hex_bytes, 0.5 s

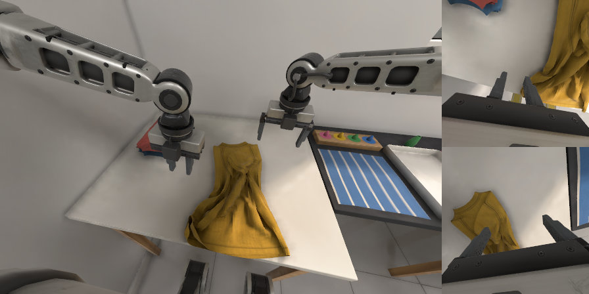R 186 316 356, 1 100 5, 96 0 -28, 110. L -107 317 242, -13 99 -2, 98 12 -19, 35. Base. Camera 438, 0 70 71, 100 0 0

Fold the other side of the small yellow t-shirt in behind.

800800800800800800002800800800800800800AD8919800800
